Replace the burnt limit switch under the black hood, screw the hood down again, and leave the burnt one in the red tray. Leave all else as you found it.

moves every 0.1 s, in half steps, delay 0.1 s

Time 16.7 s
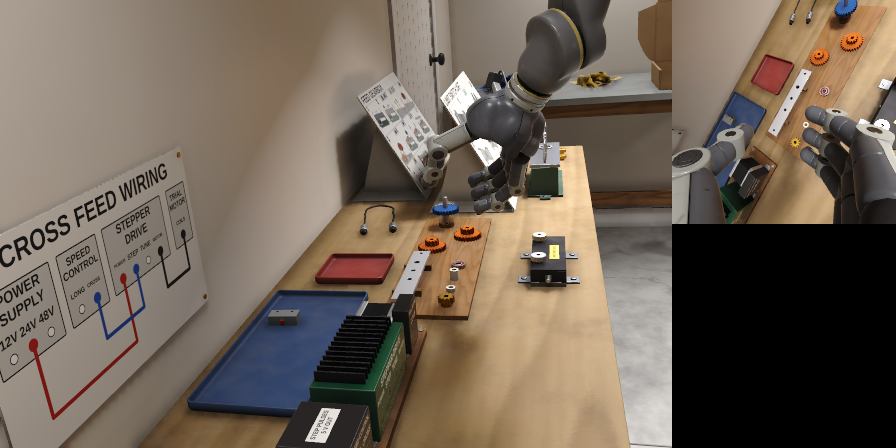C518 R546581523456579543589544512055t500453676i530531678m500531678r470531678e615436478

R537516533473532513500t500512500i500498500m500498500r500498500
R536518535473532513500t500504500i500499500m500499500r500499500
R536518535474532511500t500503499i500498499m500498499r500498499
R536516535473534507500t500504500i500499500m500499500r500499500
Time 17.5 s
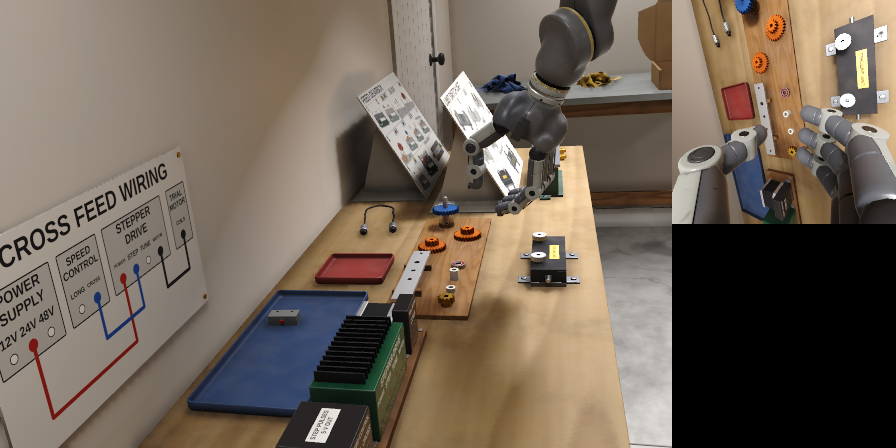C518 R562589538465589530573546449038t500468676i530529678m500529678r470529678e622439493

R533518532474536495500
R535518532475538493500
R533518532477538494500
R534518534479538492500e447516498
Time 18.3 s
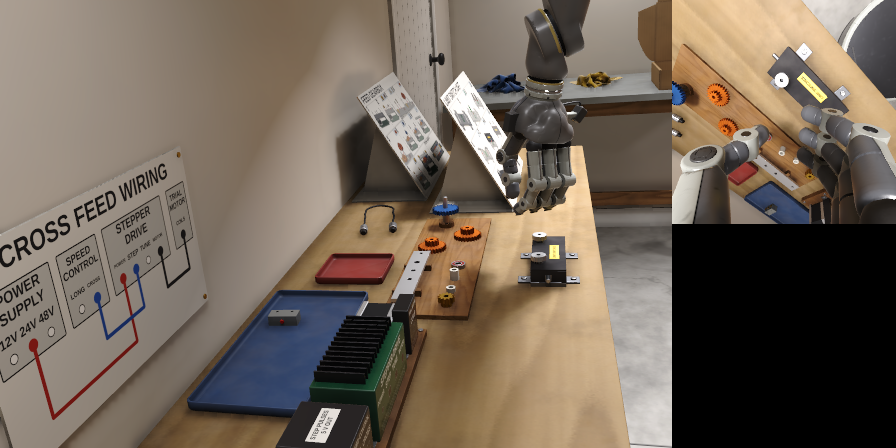C518 R577597552487599510532514406037t500469676i530529678m500529678r470529678e602447494

R531520531485538487500e423546499
R527522528487534488500e423550499
R521524520491526489500e433550502
R515526514494518492500e447544504
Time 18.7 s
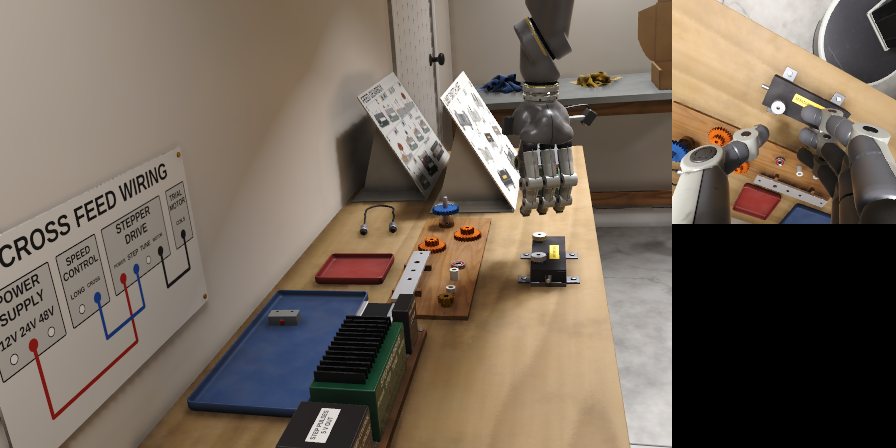C518 R584602558497600502506502400037t500469676i530529678m500529678r470529678e587457495

R510526509499510496500e465534507
R507526506e477524508
R503520503500500500500e484518506
R500514500e487514501
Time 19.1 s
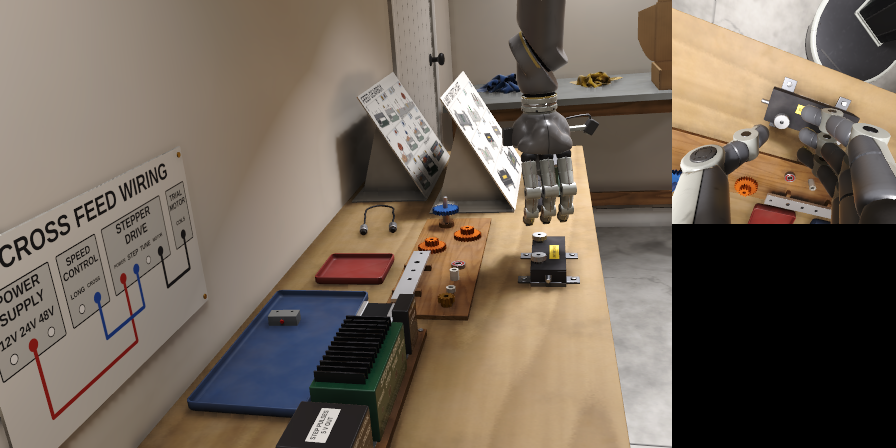C518 R586607560500600500499500400037t500469676i530529678m500529678r470529678e581464496

R501508498
hold
hold
hold
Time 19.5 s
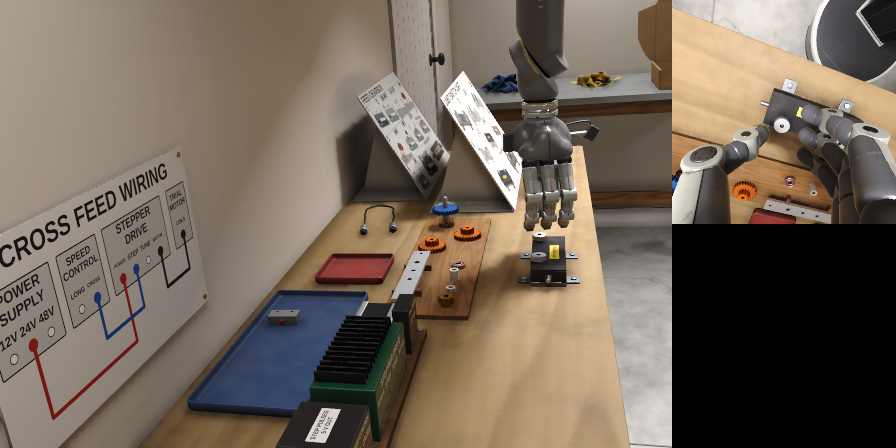C518 R586609560500600500499500400037t500469676i530529678m500529678r470529678e580465496

R495514503
R493528504
R495534505
R497530503
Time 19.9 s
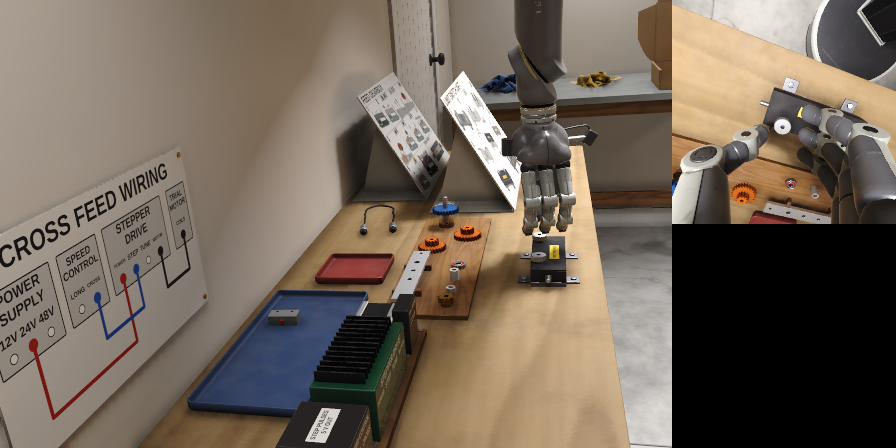C518 R585613561500600500499500400037t500469676i530529678m500529678r470529678e578468499

R500524500
R500518500
hold
hold
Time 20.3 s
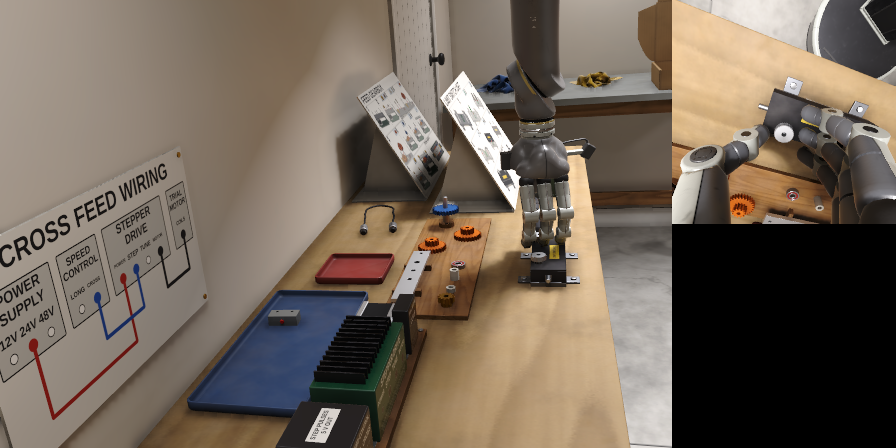C518 R585618561500600500499500400037t500469676i530529678m500529678r470529678e577471501

R500502500
hold
Rt500504500i500496500m500496500r500496500
R500500500500498500500t500511500i500489500m500489500r500489500
R500498500500496500500t500501500i500500501m500500501r500500501
R501498498500494500500t500503499i500501500m500501500r500501500
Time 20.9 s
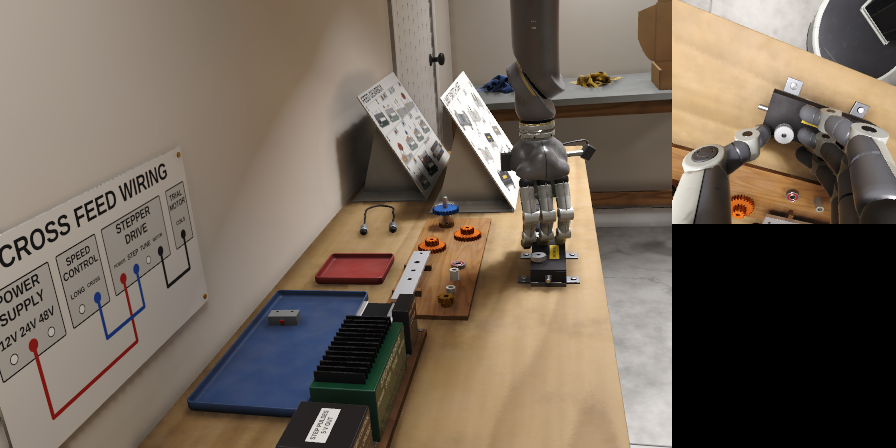C518 R585618561500600500500500400028t500472676i530523678m500524678r470523678e577470501

R501498498500494500500t500507497i500501499m500500499r500501499
R501498498500492500500t500510496i500497498m500497498r500497498
R500500500500486500500t500511497i500494499m500494499r500494499
R500500500500480500500i500495499m500495499r500495499
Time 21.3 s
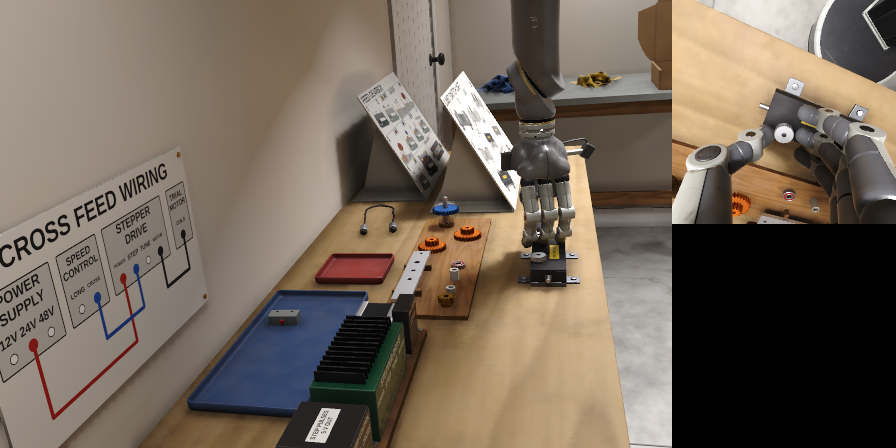C518 R585617561500600500507500400024t500477674i530524677m500524677r470524677e578470501

R499498498500470500500
R499500498500452500500t500508498i500497500m500494499r500497500
R501500498500432500500
R501500498500412500500i500498500r500498500
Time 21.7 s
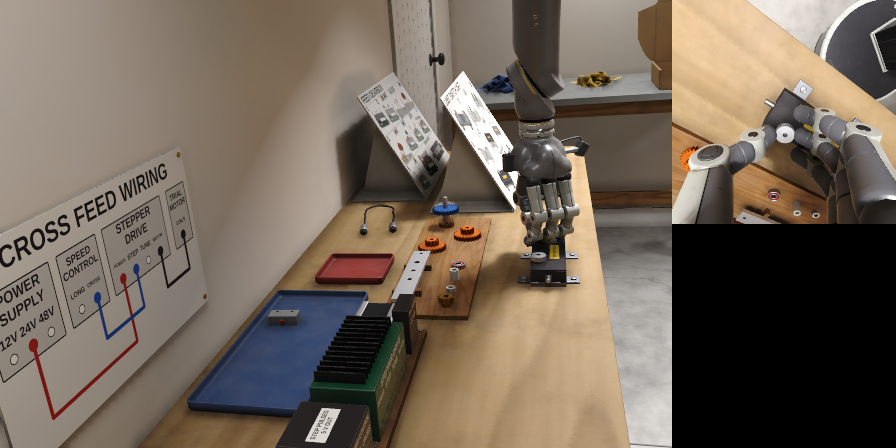C518 R585617561500600500536500407021t500479674i530519677m500523678r470519677e582468504

R501500496500398500500t500508498i500498500m500493499r500498500
R501500496500394500500m500493498e549480532
R502500499498394499500t500509497m500492498r500498500
R502500499498392499500i500498500
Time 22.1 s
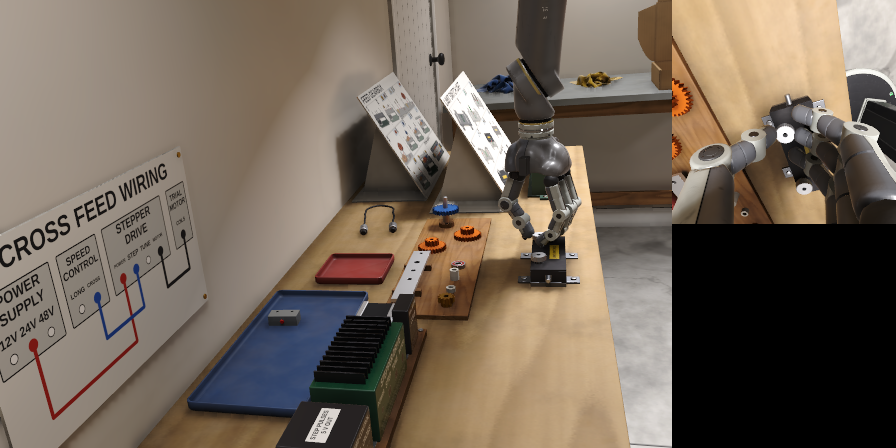C518 R584617561500600500590500457020t500479675i530517677m500523678r470517677e591464510

R502502499500392500500t500510497
R502500499499392502500
R504500499498392499500r500499500
R504502501500392500500m500491498
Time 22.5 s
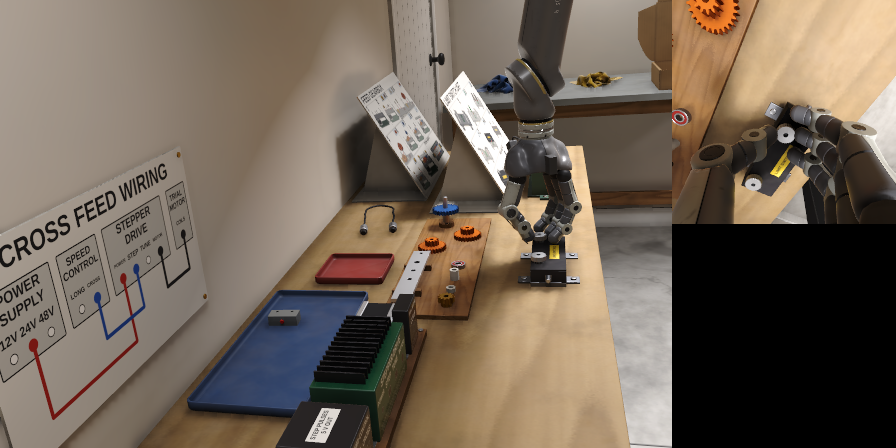C518 R584617561500600500593500537020t500480675i530516677m500523678r470516677e599462515

R504502501500392500500
R503500503500392500500
R503502503500392500500
R503502505500392500500
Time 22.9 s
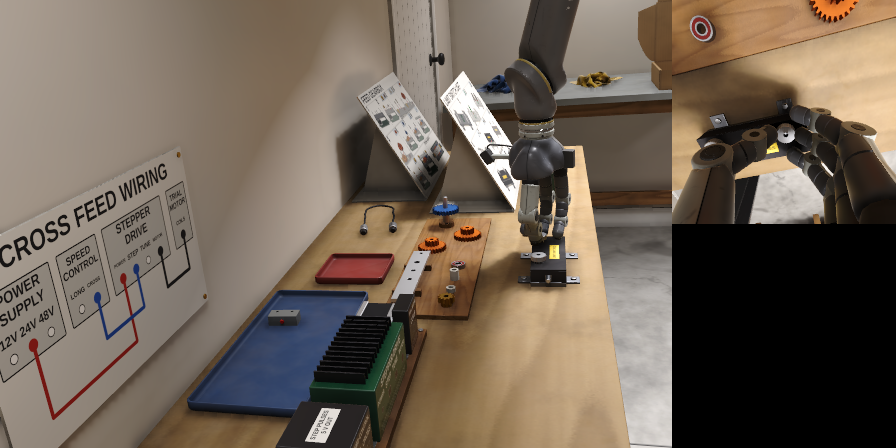C518 R584617560500600500536500593020t500480675i530515677m500523678r470515677e607461519

R501502504500392500500e547504525
R501502504500392500500
R501500504500392500500m500491497
R498502506500392500500
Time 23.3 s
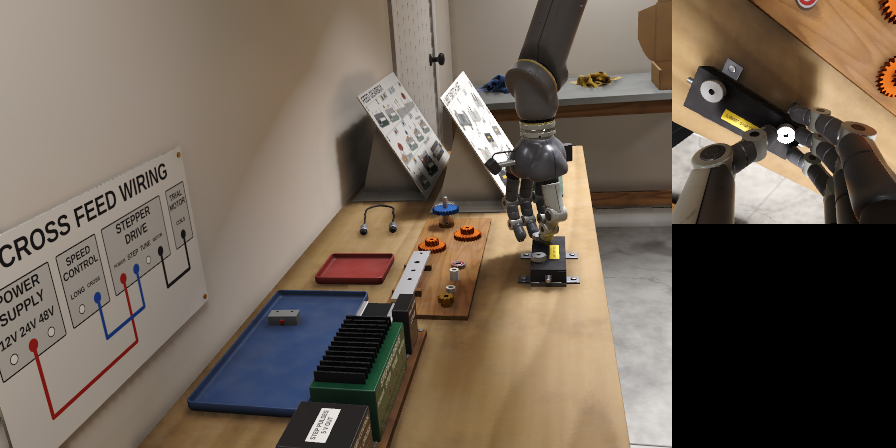C518 R585617560500600500456500590020t500480675i530515677m500523678r470515677e616461524

R498502506498392499500
R499502504500392500500
R497502503499392502500
R497502503500390500500
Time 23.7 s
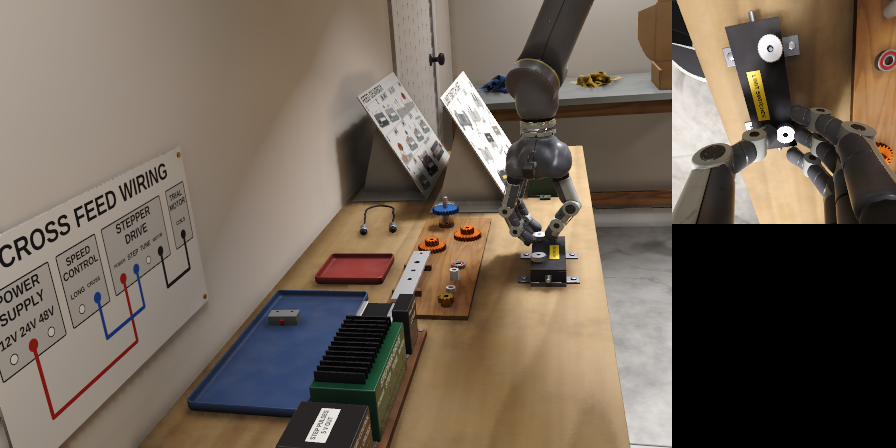C518 R585617561500600500404500529020t500480675i530515677m500523678r470515677e624463529

R497502503500392500500
R496502501500392500500
R496502501500392500500
R496502499500392500500
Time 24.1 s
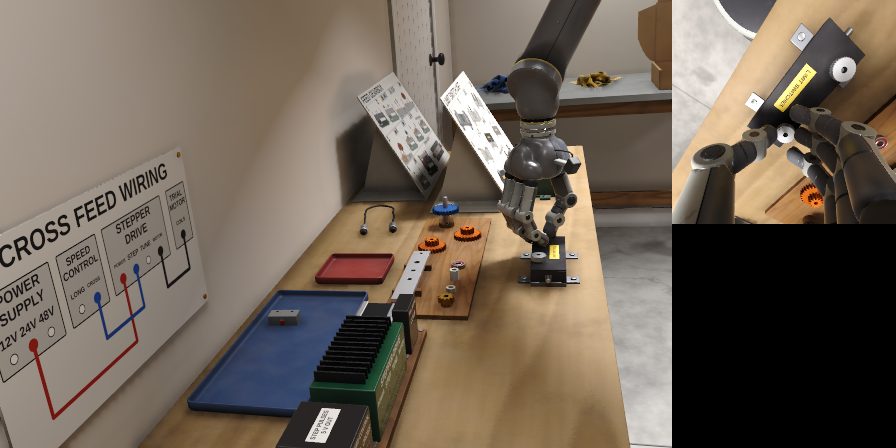C518 R585617561500600500414500449020t500480675i530515677m500523678r470515677e632466532

R496502499500392500500
R496502499500394500500
R497502497498396499500
R499502498498396499500
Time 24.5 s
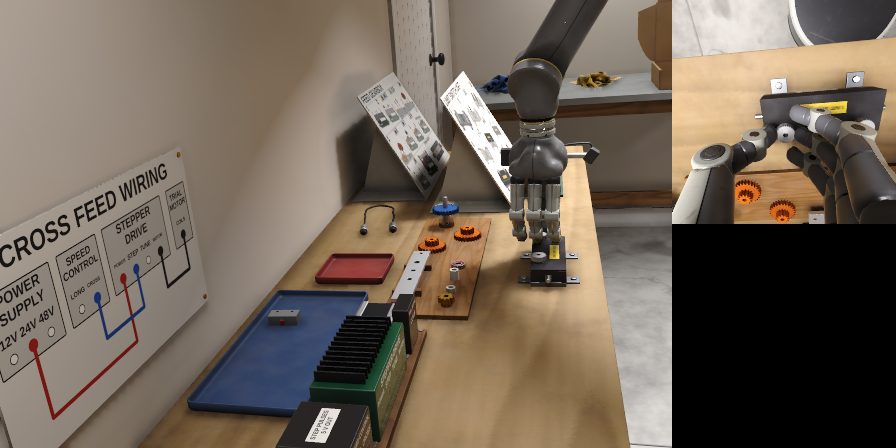C518 R585617561500600501477501403020t500480675i530515677m500523678r470515677e638469535

R499502498499396502500e533520515
R499502496500396500500e546528521
R501504496500398500500e566548531
R501504496498430499500e556544524
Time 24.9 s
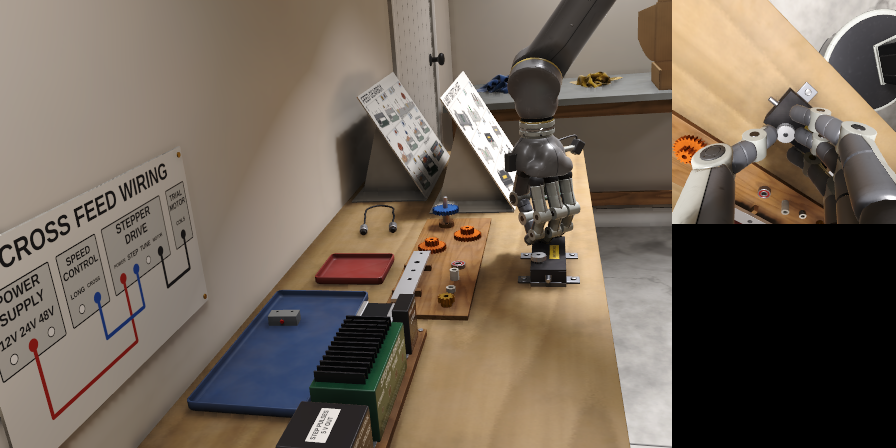C518 R584617561500600500554500416020t500480675i530515677m500523678r470515677e648475540

R501502496500472500500
R501502496500494500500
hold
hold
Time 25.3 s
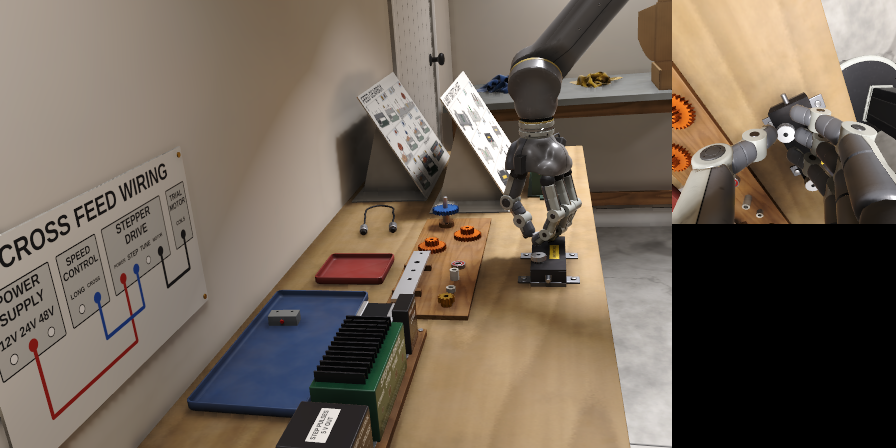C518 R584617561500600500571500430020t500480675i530515677m500523678r470515677e651478541

R503502497500502500500t500508497m500492498
R503502497500506500500t500504499m500496499
R503502497498516499500t500499500m500501500
R502504499498528499500t500498500i500502500m500502500r500502500
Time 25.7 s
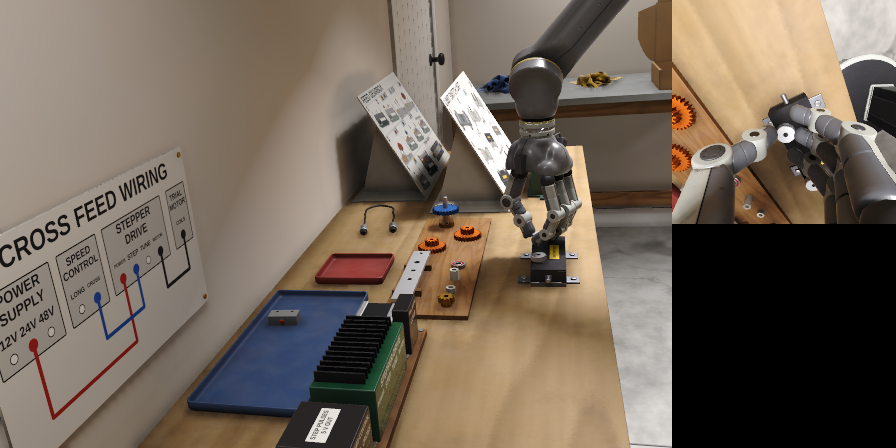C518 R584617561499600500569501427021t500479675i530515677m500523678r470515677e651477541

R502504499501554498500t500497500i500504500m500503500r500504500e494498500
R502502499501580498500t500497500i500505500m500504500r500505500
R501500498498596499500t500495500i500507501r500508501e451466482
R501500498500604500500t500495500i500507501m500501500r500507501e420446467
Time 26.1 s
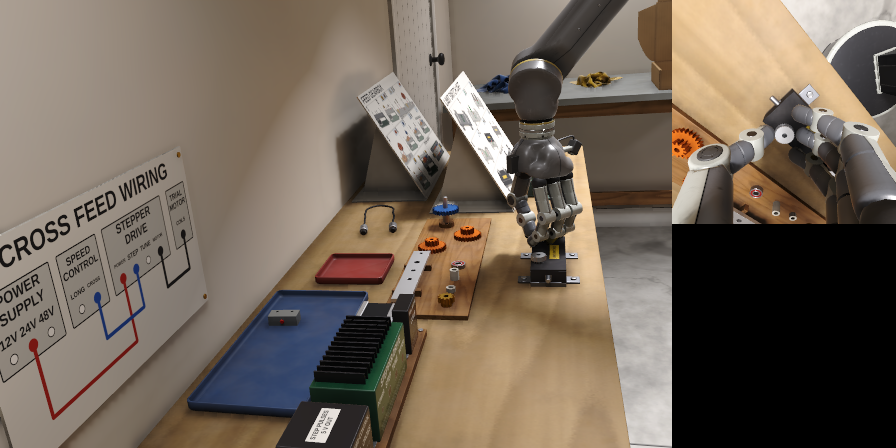C518 R585618561500600500527500404028t500475676i530519677m500527678r470519677e646474539

R498498499502604501500m500499500e432458469
R500498500500602500500t500498500r500503501
R501498502500604500500i500502501
R499500502500606500500
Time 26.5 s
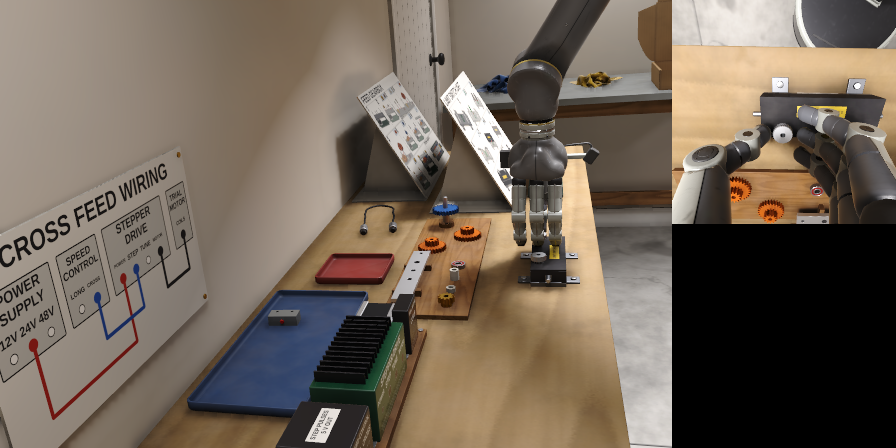C518 R585617561500600500450500414032t500471676i530525677m500527678r470525678e635467534

R498500499500606500500r500501500
R500500500500606500500
R502500501500608500500
R500498500500608500500
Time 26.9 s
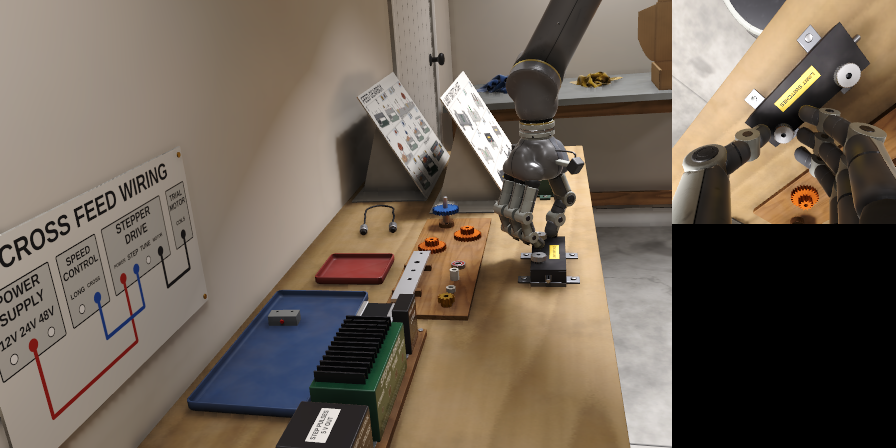C518 R585617561500600500402500478032t500471676i530527678m500526678r470526678e627464530

R501498498500606500500
R501500498500606500500
R500500500500606500500
R500500500500606500500
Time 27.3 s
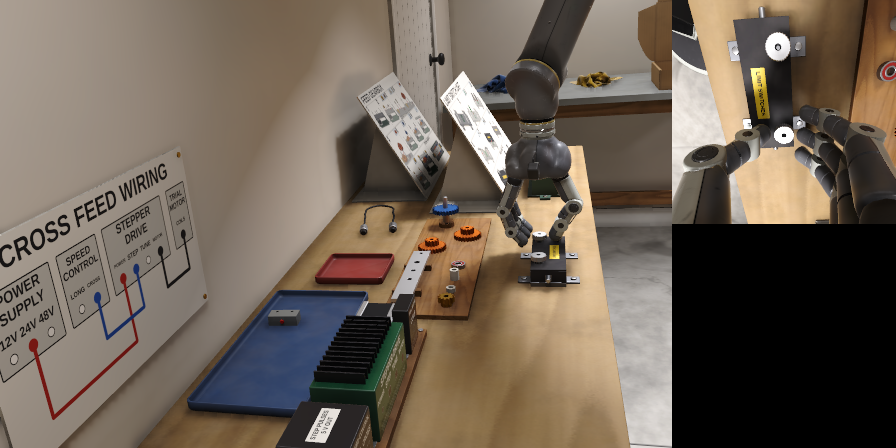C518 R585617561500600500418500557032t500471676i530527678m500526678r470526678e619462526

R500500500500606500500
R500500500500606500500
R500500500500606500500e471498486
R500500500500606500500
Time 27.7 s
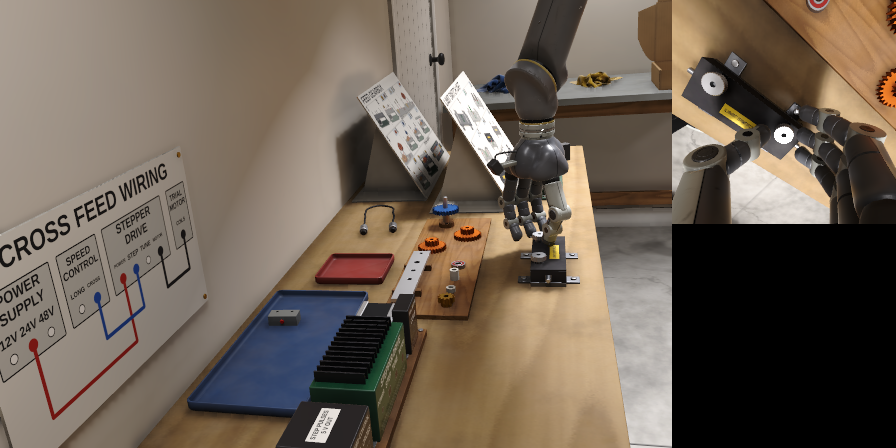C518 R585617561500600500486500599032t500471676i530527678m500526678r470526678e611461522

R500500500500606500500
R500500500500606500500
R500500500500606500500
R501500498500606500500
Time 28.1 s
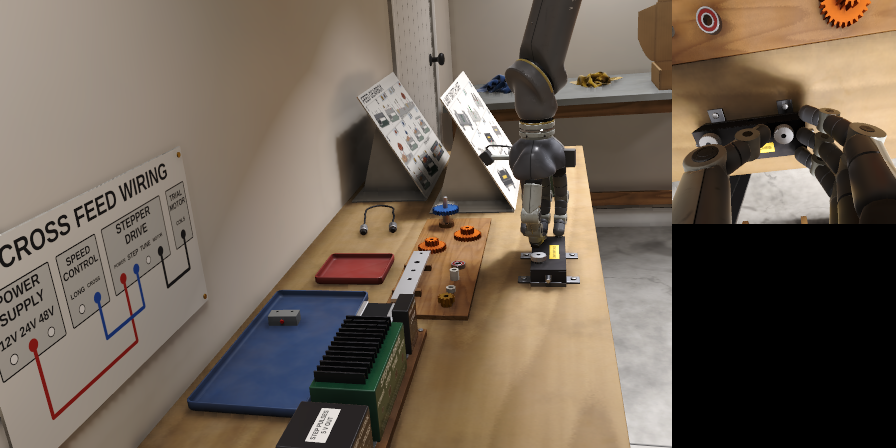C518 R585617561500600500563500577032t500471676i530527678m500526678r470526678e604462518

R501500498501606498500
R500500500501608498500
R500500500500606500500
R500500500500606500500e467508478
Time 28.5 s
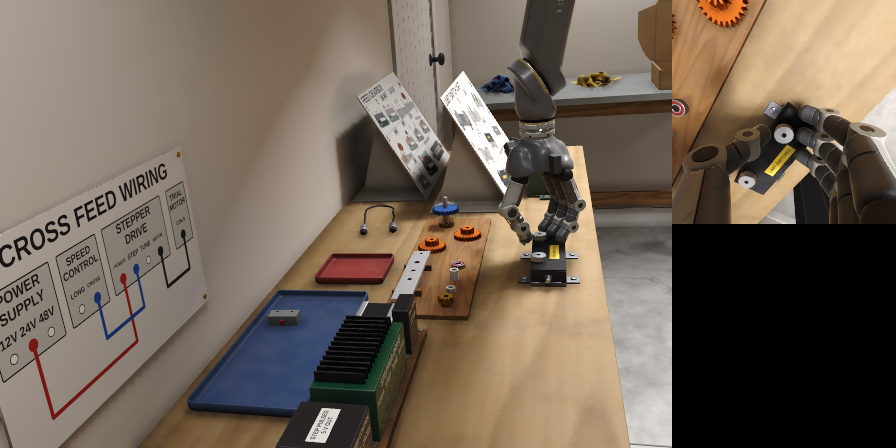C518 R584617561500600500600500505032t500471676i530527678m500526678r470526678e595463512

R500500500501606498500
R500500500501606498500
R500500500500606500500
R500500500500606500500
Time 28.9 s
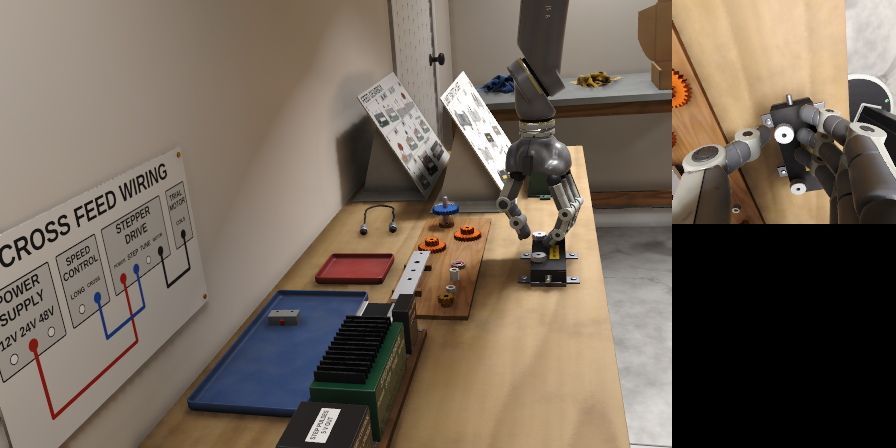C518 R584617561500600499572500430032t500471676i530527678m500526678r470526678e586466507

R500500500501606498500e456518471
R500500500501600498500
R500500500500564500500
R500500500500524500500
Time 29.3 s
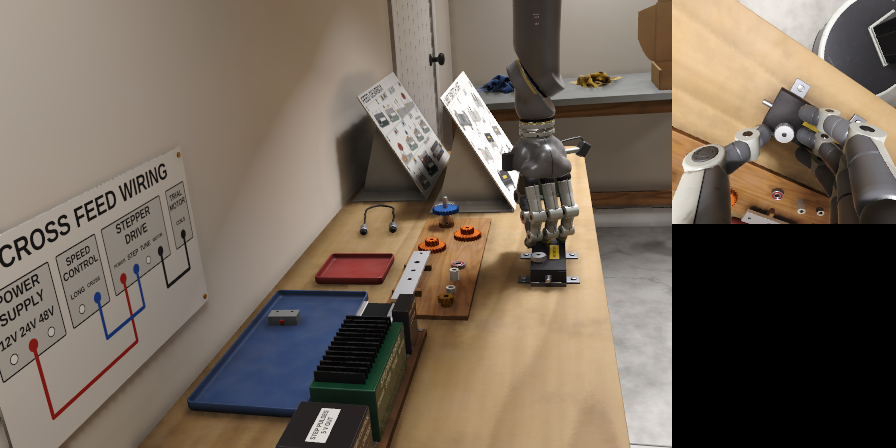C518 R585617561500600500504500400032t500471676i530527678m500526678r470526678e578470501

R502500501
hold
Rt500503500i500496500m500496500r500497500
R500500500500496500500t500505500i500494500m500495500r500495500
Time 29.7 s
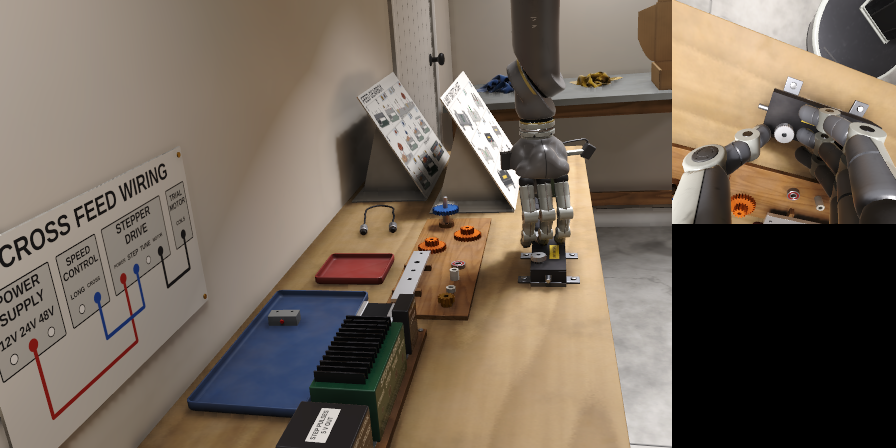C518 R584617561500600500499500400031t500471676i530526678m500526678r470526678e578470501

R500500500500494500500m500495500r500495500
R500500500500492500500t500505500i500494500m500495500r500495500
R500500500500488500500t500505500m500499500r500495500
R500500500500480500500t500501500i500499500m500498500r500499500
